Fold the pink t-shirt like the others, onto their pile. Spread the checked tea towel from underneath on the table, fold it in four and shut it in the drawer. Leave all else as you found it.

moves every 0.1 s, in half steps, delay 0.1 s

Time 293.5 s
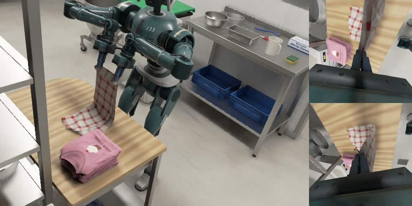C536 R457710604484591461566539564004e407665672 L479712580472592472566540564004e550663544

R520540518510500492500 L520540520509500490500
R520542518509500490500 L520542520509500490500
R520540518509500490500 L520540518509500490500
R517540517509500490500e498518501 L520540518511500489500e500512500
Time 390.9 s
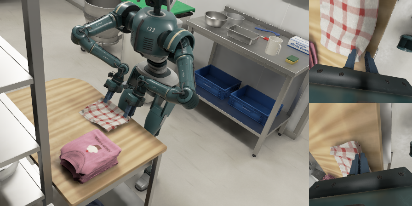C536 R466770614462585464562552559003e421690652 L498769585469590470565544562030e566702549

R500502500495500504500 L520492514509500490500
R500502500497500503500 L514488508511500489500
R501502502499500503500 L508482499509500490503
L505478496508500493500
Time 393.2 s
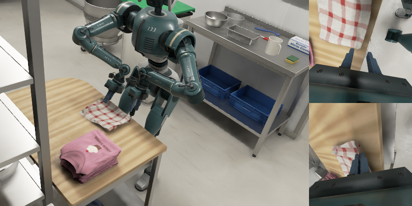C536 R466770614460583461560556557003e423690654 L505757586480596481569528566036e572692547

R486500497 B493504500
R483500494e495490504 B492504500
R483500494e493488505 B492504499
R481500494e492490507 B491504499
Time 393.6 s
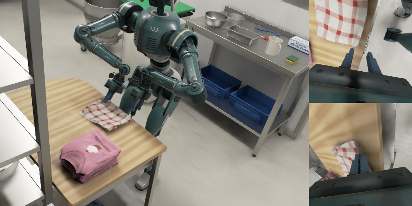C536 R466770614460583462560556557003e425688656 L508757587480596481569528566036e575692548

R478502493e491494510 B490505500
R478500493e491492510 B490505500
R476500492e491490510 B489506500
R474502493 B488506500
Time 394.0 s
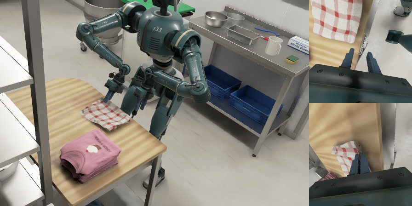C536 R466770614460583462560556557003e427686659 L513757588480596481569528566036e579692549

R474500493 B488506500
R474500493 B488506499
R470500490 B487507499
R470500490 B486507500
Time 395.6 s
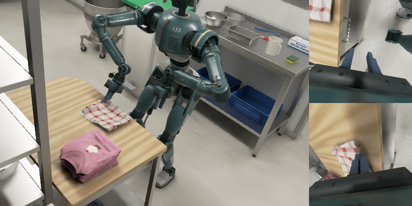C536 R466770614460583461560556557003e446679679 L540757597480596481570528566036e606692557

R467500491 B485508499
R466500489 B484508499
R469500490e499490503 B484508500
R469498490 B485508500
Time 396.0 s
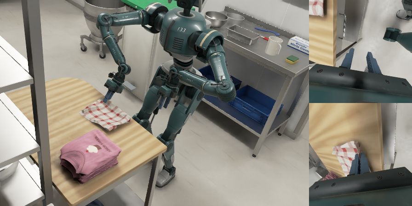C536 R466770614460583461560556557003e452678683 L546757599480596481570528566036e612692559

R469500490 B486507500
R469502490 B486507500
R470498490 B486507500
R471498492 B486507499
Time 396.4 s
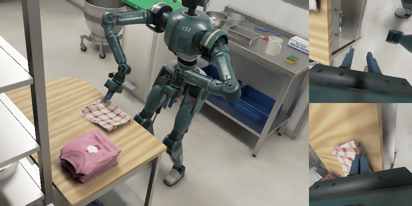C536 R466771614460583461560556557003e458677686 L553757601480596481570528566036e619692561

R473500491 B487507499
R474500493 B488506500
R474500493 B488506500
R474498493 B489506500
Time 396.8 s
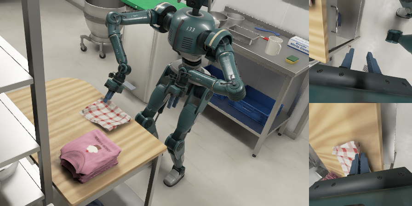C536 R466771614460583461560556557003e464677689 L558757603480596481570528566036e624692563

R478500493 B490505500
R478500493 B490505500
R481500494 B491505499
R483498496 B491504499
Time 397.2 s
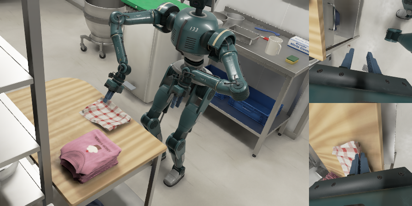C536 R466770614460583461560556557003e468676690 L563757604480596481570528566036e629692564

R483500494 B492504500
R483500496 B493504500
R488500496 B494503500
R490500497 B495502500
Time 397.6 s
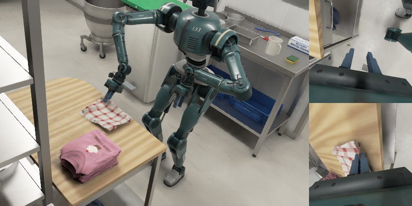C536 R466770614460583461560556557003e471676691 L566757605480596481570528566036e632692565

R490500497 B495502500
R490500497 B496502500
hold
R497500499 B498501500
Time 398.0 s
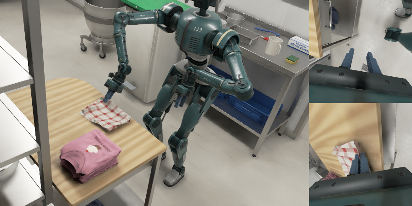C536 R466770614460583461560556557003e473676692 L568757606480596481570528566036e634692566

hold
hold
hold
hold
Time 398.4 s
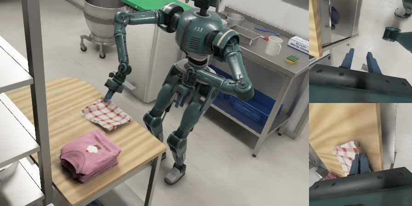C536 R466770614460583461560556557003e473676692 L568757606480596481570528566036e634692566

L492510496496500506500
L483520494492502514500
L471532492487502522500
L462538489483502530500
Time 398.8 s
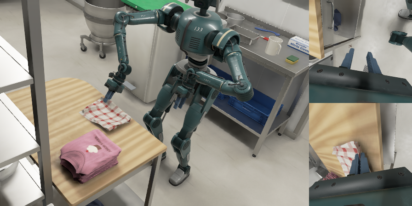C536 R466770614460583461560556557003e473676692 L564761605471593476568537563036e634695567

L456544486482504532500
L454544481482504532497
L451546478482504532497
L448548477482506532500
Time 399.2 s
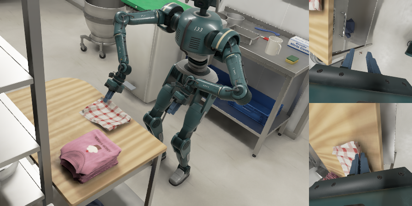C536 R466770614460583461560556557003e473676692 L555770601451580466558560555033e634703570

L443548474482506532500
L442548471482506530500e481538518
L441546469481506529500e477536517
L441546467483508528500e473536519
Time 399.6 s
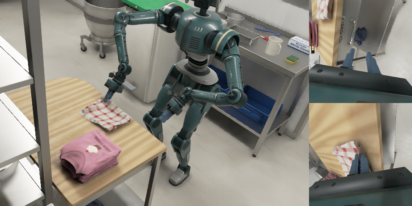C536 R466770614460583461560556557003e473676692 L543780595433562459545578543033e630711574

L440544465484508525500
L441542462485506523500
L440540461487506522500
L440538461488506519500
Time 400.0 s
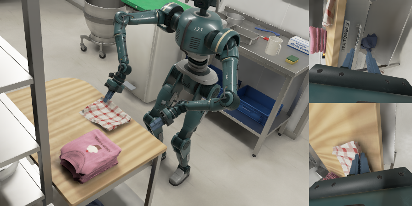C536 R466770614460583461560556557003e473676692 L530789588422545457533589532033e624719578

L451528465490506514500e462522519
L465518475493504509500e470512511
L481508484
L493504494
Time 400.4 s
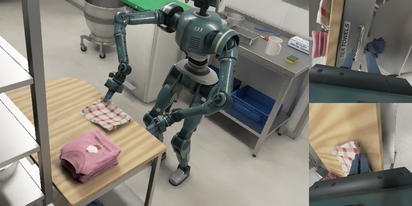C536 R466770614460583461560556557003e473676692 L523794582417537457527593526033e618723581

hold
hold
L494502496
L489504493
L484506491
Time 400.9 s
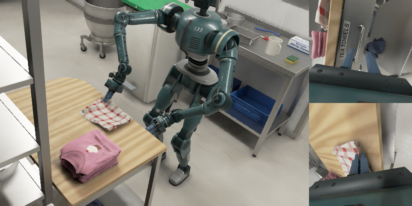C536 R466770614460583461560556557003e473676692 L522794582418537457527593526033e617723582

L479508489
L476510488
L476510488500500500497
L479512489
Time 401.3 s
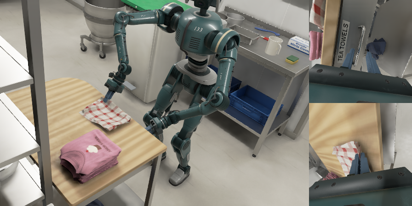C536 R466770614460583461560556557003e473676692 L517796579418537457527593526032e613724583

L479510489
L481508490
L485506493
hold
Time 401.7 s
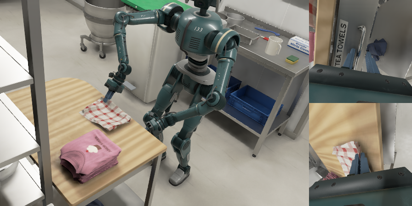C536 R466770614460583461560556557003e473676692 L513798577418537457527593526030e610725585

hold
hold
hold
L500500500500500500494
hold
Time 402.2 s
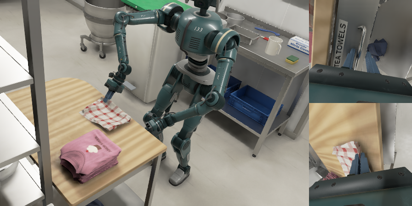C536 R466770614460583461560556557003e473676692 L513798577418537457527592526030e610725585

L500500500498500501494
hold
L501502502500500500494
hold
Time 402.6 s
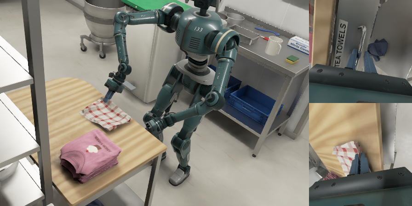C536 R466770614460583461560556557003e473676692 L512798576417536456527593525017e610725585

L501506504502500499495
hold
L503510503501500497497
hold
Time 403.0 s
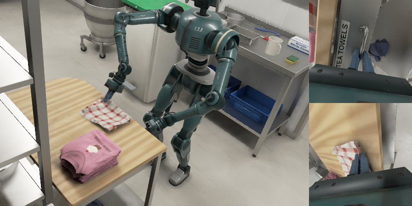C536 R466770615460583461560556557003e473676692 L512797576417535456526593525010e610725585

L503512503503502497497
hold
hold
L503512503502500499500
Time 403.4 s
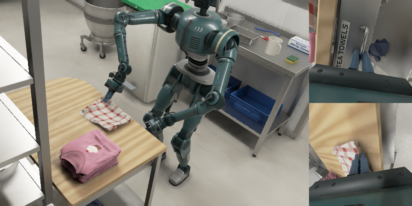C536 R466770615460583461560556557003e473676692 L512797576417536456527593525010e610725585

hold
hold
L507506508
L511500513
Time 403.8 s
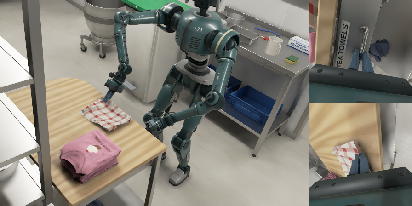C536 R466770615460583461560556557003e473677692 L512797576417535456526593525010e610725585

L520500518e510494492
L524500525503502497500
L527498526
L528498528504502499500
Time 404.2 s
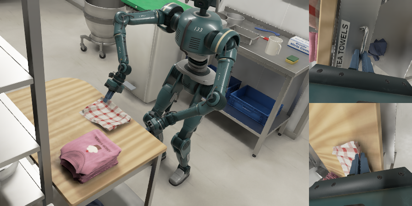C536 R466770614460583461560556557003e473676692 L516797580418537457528592526010e613724583

L528498528504502499500
L527498526504502499500
L527498526506504498500
L528498528506504498500
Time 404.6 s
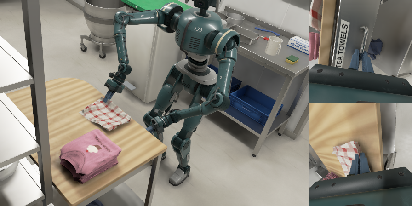C536 R466770614460583461560556557003e473676692 L522797586418539459530591528010e617724583

L528498528507504497500
L528498528509506496500
L528498528509506496500e517486489
L530498527509506496500
